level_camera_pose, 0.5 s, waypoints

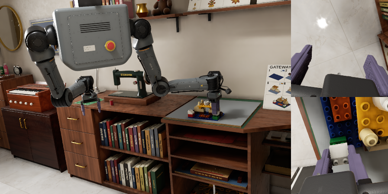R 370 541 1629, 0 100 0, 54 0 84, 30. L -408 528 1809, 0 100 0, 93 0 36, 94. Base. Camera 1367, -2 25 97, 100 9 0
R592635657500600500554500584030 L398632702500600500593500536094 B500500500

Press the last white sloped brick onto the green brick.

R592637657500600500554500584000
